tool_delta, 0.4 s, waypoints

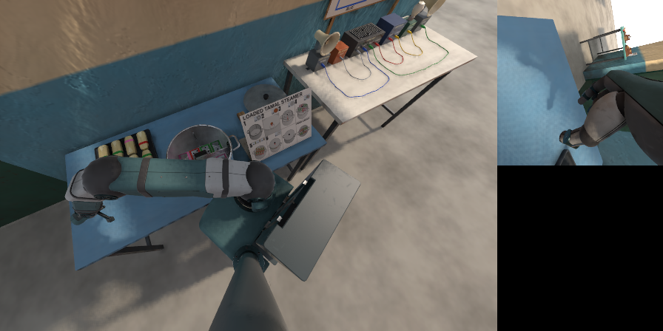R -714 791 116, -28 88 39, -81 0 -59, 36, tips 15 11 125, 15 82 125, 6 43 74. Base. Head -51 66. Camera 890, 0 91 41, 100 0 0

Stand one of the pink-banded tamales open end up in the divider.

R501500498500500500501t500500500i500500500m500500500 B561496430
